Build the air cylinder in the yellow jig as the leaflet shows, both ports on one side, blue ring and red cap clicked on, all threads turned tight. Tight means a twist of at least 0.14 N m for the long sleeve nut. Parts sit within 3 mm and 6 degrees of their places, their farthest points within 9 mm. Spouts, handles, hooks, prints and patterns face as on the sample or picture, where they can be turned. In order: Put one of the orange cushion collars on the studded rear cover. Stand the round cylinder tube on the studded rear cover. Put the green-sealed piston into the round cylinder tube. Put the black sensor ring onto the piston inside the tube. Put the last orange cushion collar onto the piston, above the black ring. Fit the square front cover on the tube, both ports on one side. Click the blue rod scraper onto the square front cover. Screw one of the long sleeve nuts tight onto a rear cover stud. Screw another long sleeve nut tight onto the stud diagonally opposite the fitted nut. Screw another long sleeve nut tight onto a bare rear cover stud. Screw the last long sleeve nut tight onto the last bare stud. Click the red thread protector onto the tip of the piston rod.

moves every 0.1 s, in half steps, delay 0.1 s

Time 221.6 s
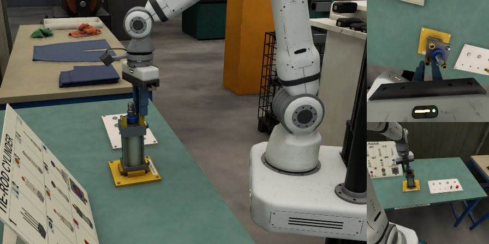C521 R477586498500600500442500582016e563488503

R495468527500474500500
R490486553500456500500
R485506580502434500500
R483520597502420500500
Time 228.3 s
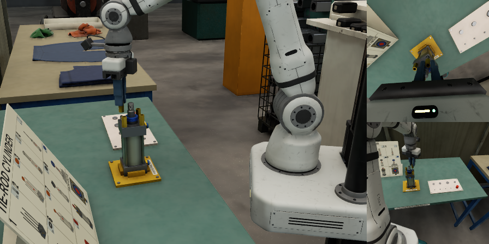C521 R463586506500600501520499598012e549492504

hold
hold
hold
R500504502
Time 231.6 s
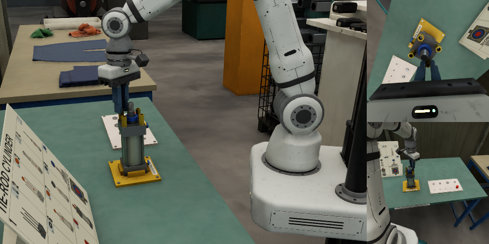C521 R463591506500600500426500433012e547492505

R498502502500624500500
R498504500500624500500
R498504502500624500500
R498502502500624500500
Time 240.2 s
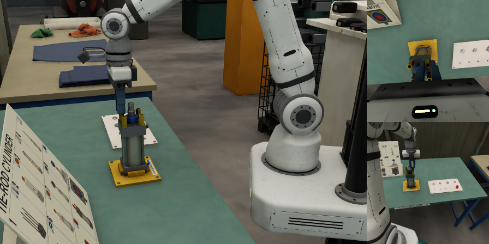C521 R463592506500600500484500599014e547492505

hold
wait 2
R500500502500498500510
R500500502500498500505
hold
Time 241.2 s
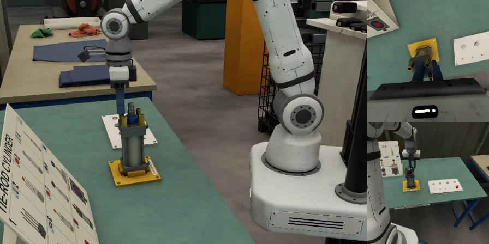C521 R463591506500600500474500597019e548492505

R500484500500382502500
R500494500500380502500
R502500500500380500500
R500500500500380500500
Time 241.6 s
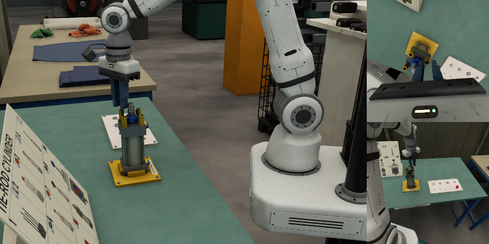C521 R463588506500600500412500548019e549492505

R500500500500382500500
R500500500500382502500
R502500500500380502500
R502500500500380502500
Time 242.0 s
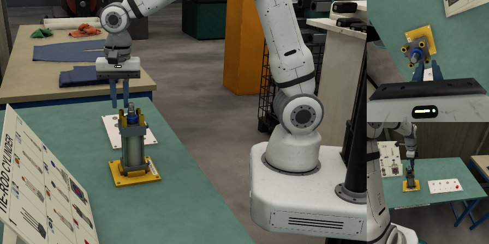C521 R463588506500600500405500468019e549492505

R500500500500380500500
R500500500502382500500
R500500500502382502500
R500500500500380502500
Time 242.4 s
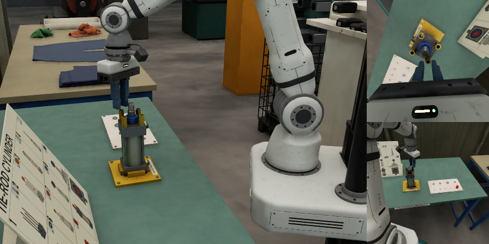C521 R463588506500600500468500405019e549492505

R500498500500380500500
R500500500500380500500
R500500500500382500500
R500500500500382502500
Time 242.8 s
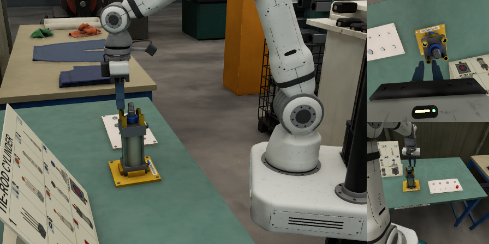C521 R463588506500600500539500408019e548492505

R500498500500380502500
R500500500500380502500
R502500500500380500500
R500500500500382500500
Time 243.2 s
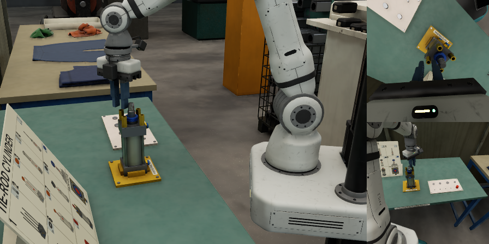C521 R463588506500600500594500466019e548492505

R500500500500382502500
R500500500500380502500
R502498500500380502500
R500506500500380502500
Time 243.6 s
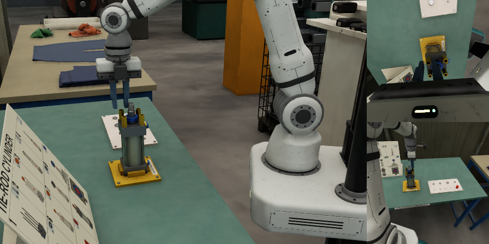C521 R463588506500600500588500547019e548492505

R500520500500382502500
R500524500502406502500
R498514500500450500500
R500504500500484500500
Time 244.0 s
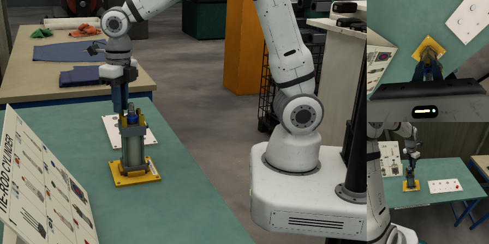C521 R463591506500600500536500593019e547492504

hold
hold
R502498500500500500488
hold
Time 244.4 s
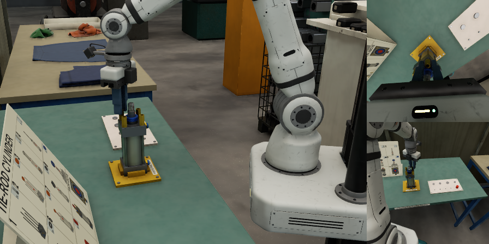C521 R463592506500600500534500594019e547492505

R500500500
hold
R500500502500508500500
R500500502500546500500
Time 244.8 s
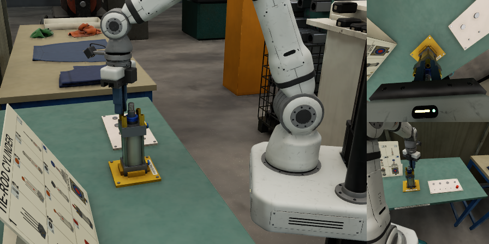C521 R463592506500600500535500594012e547492505

R500500502500590500500
R500500502500614498500
R500500500500618498500
R500500500500618498500
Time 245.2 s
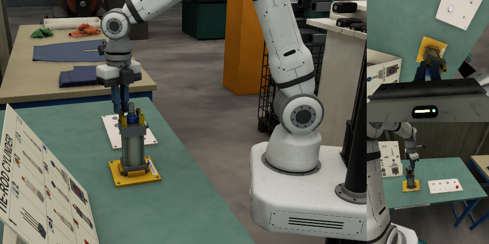C521 R463592506500600500587500550012e547492505

R498500500500620500500
R498500500500620500500
R498500500500620500500
R498500500500618500500
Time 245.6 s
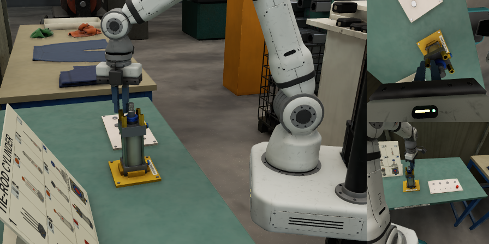C521 R463592506500600500595500470012e547492505

R498500500500618500500
R498500500500618500500
R496500500498620500500
R496500500498620500500
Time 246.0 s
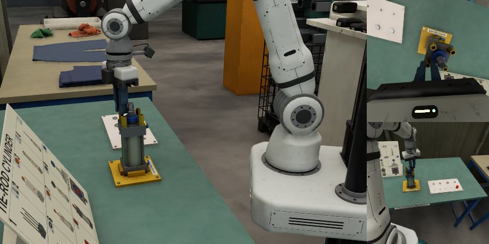C521 R463592506500600500543500410012e547492504

R496500500498620500500
R496500500500620500500
R498500500500620500500
R498500502500618500500
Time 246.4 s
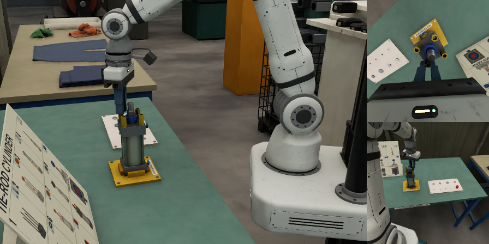C521 R463592506500600500462500407012e547492504

R498500502498618500500
R496500502498620500500
R496500502500620500500
R498500502500618500500
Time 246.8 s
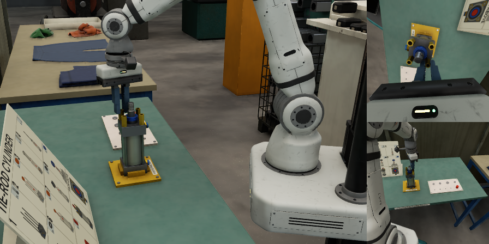C521 R463592506500600500406500465012e547492505

R498500502500618500500
R498500502500620500500
R498500502500620500500
R500500502500620500500
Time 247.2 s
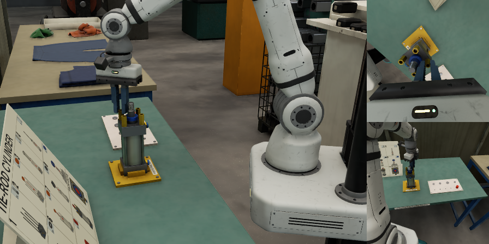C521 R463592506500600500411500545012e547492505

R500500502500618500500
R500500502500618500500
R500500502500612498500
R500500502500574498500
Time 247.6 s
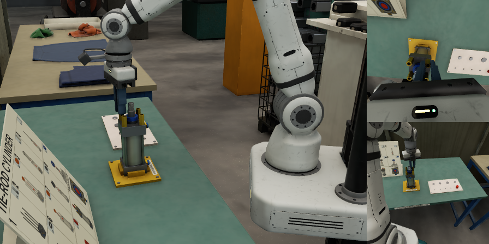C521 R463592506500600500470500595012e547492505

R500500502500532500500
hold
hold
R500500502500498500510
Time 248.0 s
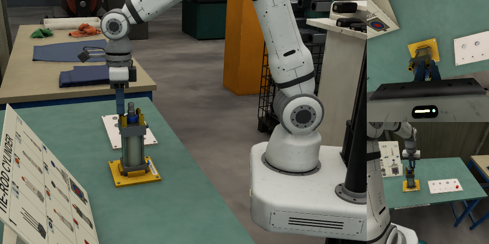C521 R463592506500600500484500599012e547492505

R500500502500498500507
hold
hold
R502498500500492500500
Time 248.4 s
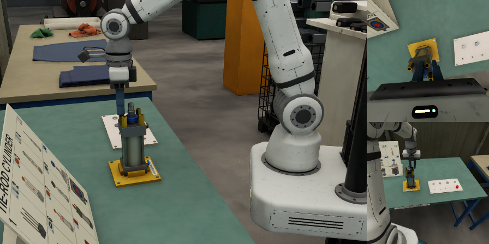C521 R463592506500600500484500599019e547492505

R502486500500456500500
R500476500500416500500
R500478498500392502500
R500490500500388502500
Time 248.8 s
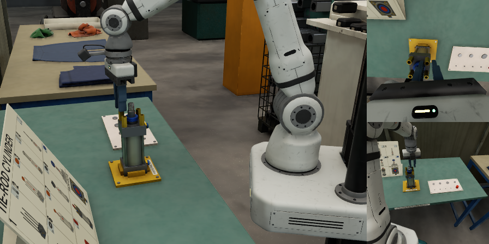C521 R463589506500600500441500580019e548492505

R500498500500388502500
R500500500500386500500
R500500500500386500500
R500500500500386502500
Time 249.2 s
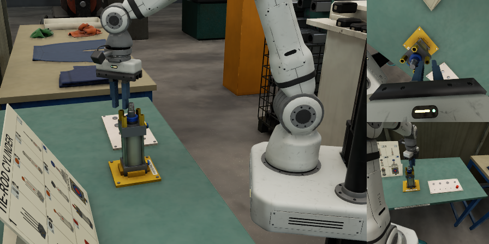C521 R463588506500600500401500515019e548492505

R500500500500388502500
R500500500502388502500
R500500500502388500500
R500500500500386500500
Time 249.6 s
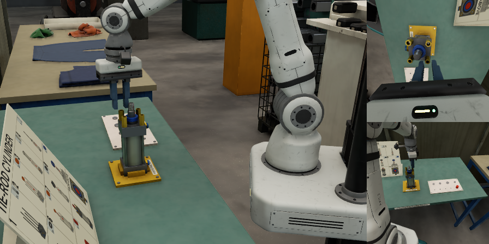C521 R463588506500600500419500441019e548492504

R500498500500386500500
R500502500500386502500
R500514500500388502500
R500524500500394500500
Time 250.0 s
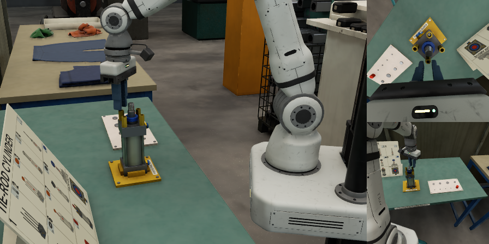C521 R463590506500600500494500400019e548492505

R500520500500430500500
hold
hold
hold
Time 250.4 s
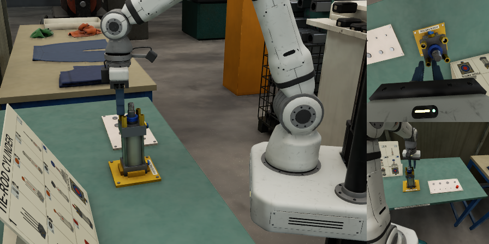C521 R463592506500600499515499401019e547492505

hold
R500500500500500500487
hold
hold
hold
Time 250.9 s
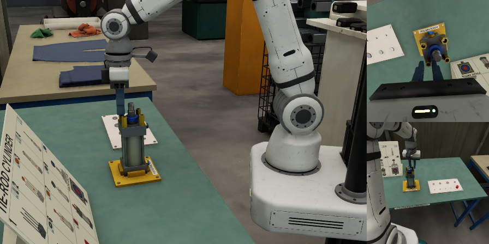C521 R463592506500600499515499401013e547492505

R500500502
hold
R500500502500522500500
R500500502500564500500
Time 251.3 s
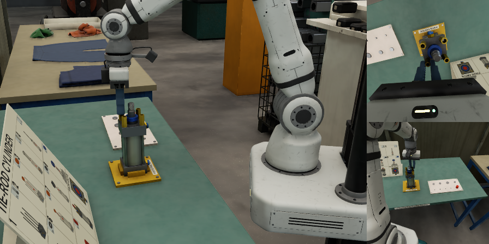C521 R463592506500600500511500401012e547492505

R500500502500596498500
R500500502500610498500
R500500502500612498500
R500500502500610500500
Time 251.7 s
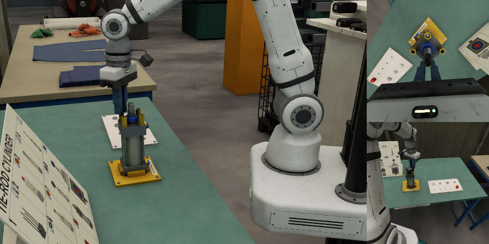C521 R463592506500600500444500417012e547492505

R500500502500610500500
R500500500500610500500
R498500500500610500500
R498500500500610498500
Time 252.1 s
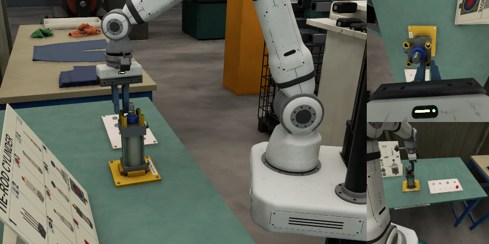C521 R463592506500600500402500478012e547492504

R498500500498590500500
R498500500498550500500
hold
hold
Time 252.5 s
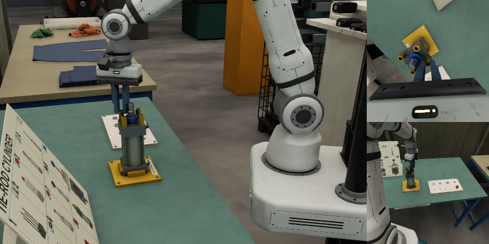C521 R463592506500600500402501518013e547492505

R498500498500502502510
R498500498500502502503
hold
hold
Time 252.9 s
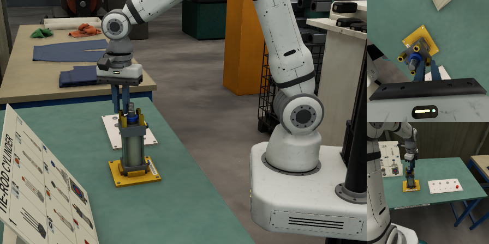C521 R463592506500600500402500519013e547492505

hold
hold
R498500500
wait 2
R498476500
R498454500500498500500
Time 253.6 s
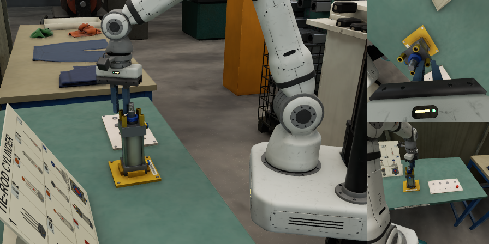C521 R463592506500600500402500519016e547492505

R500444502
R501454508500498500500
R499478526500492500500
R496500551500486500500
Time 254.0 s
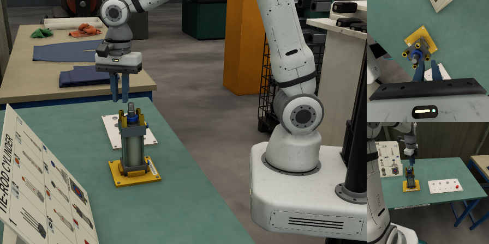C521 R463582507500600500402500518016e550491505

R495522577500480500500
R495532595500474500500
R494540605502472500500
R494540609502470502500
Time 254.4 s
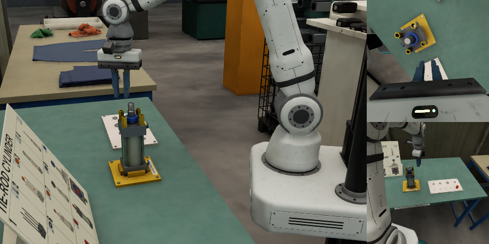C521 R462587523500600499400500503016e547493510

R494542607502470502500
R494544607500470500500
R494546605500472500500
R492546606502472500500
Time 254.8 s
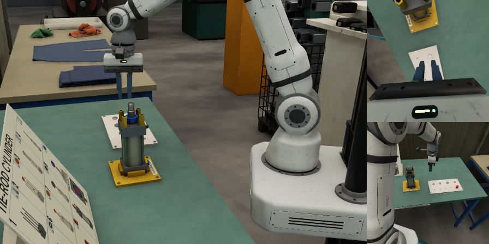C521 R461595545500600499402500482016e540497519

R494544605502472502500
R494546605502470502500
R494548605500470500500
R494548603502470500500
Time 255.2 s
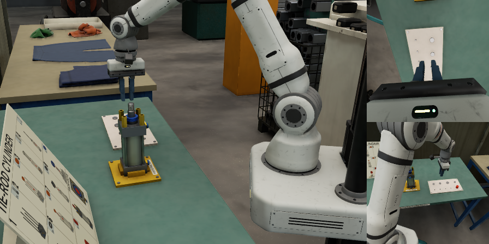C521 R460605566500600500407500463016e532503530

R494548603502472500500
R496550603502472502500
R495552601500472502500
R494552593500472500500
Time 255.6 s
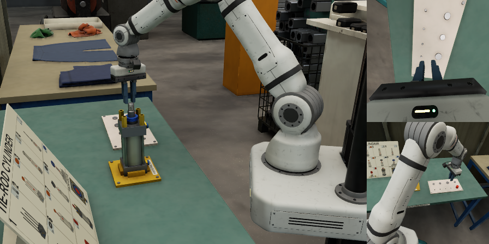C521 R459616589500600499418499443016e526512542

R496544573502478500500
R497534549502484500500
R499518522
hold
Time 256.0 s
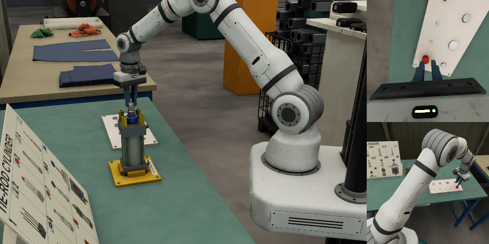C521 R458623600500600500425500433016e522520550

R500500500
hold
hold
R500500500500500500518
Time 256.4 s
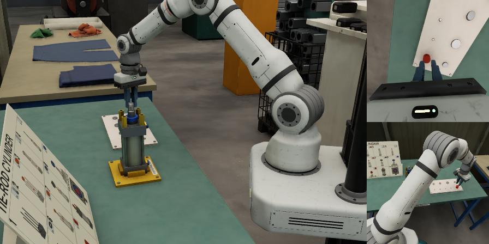C521 R458624600500600500425500433016e522520550

hold
hold
hold
hold
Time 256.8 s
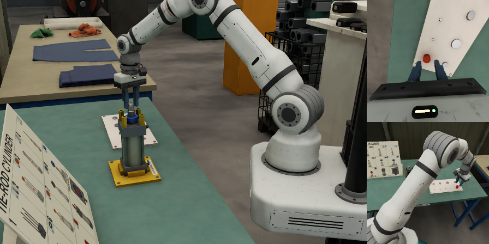C521 R458624600500600500425500433034e522520550

hold
R502502500
R504510502
R506520501
R506530501
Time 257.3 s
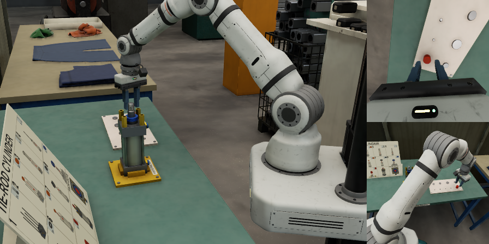C521 R459626600500600500425500433034e522520550

R502532502
R502530500
R500520500
R500510500
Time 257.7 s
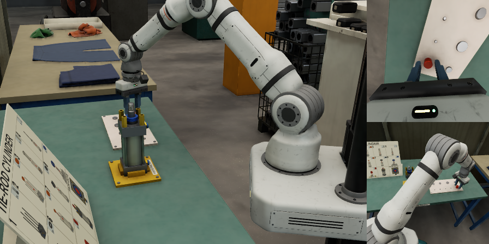C521 R459632600500600500425500433034e521522551

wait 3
R502498500500500500477
hold
hold
R500500500
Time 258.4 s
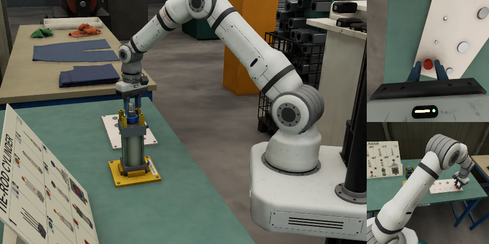C521 R459632600500600500425500433025e521522552

hold
hold
R500492500
R500478500
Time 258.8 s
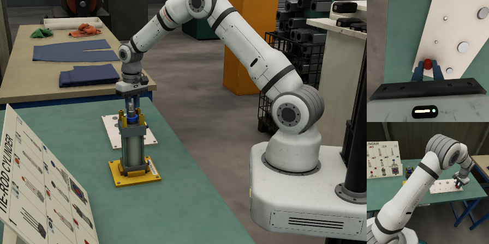C521 R459632600500600500425500433021e521522551

R501462490500498502500
R503458472500496502500
R508454445500494500500
R509446422500492498500
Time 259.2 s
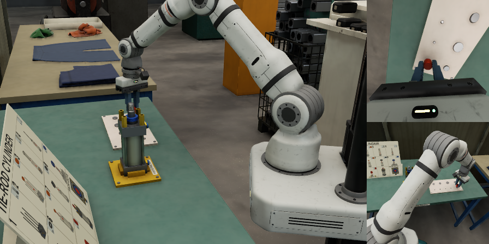C521 R460625597499600500427499432021e524516547

R512440408500490498500
R511440404500490500500
R513442402498490500500
R513442400498490500500
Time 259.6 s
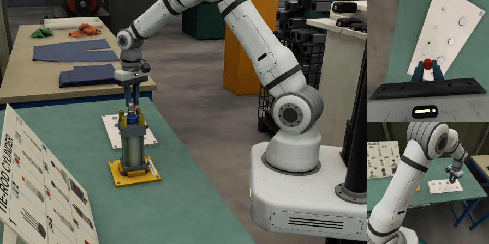C521 R462613579500600501431500427021e531505534

R513444400500490500500
R513444400500490500500
R513446400498490498500
R511446400498490498500
